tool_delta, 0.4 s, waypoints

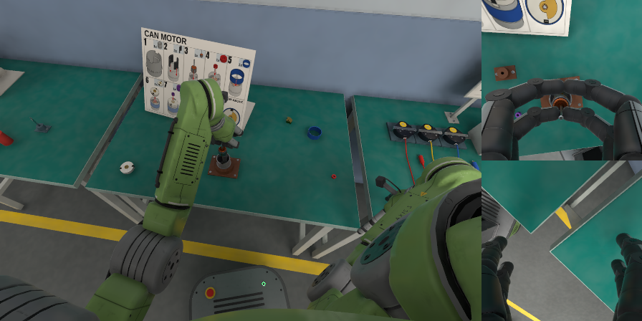R 409 640 198, -1 100 2, 75 -1 66, 126, tips 18 -74 147, 18 74 147, -18 74 147, -18 -74 147. L -51 546 416, 11 93 34, 95 0 -30, 0, tips 19 8 130, 18 -5 130, -18 -9 131, -18 8 131. Base. Camera 683, 0 85 53, 100 0 0

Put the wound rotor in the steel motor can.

R500500500500500500500 L492500518t500499499i500503499m500505498r500495498 B500501500
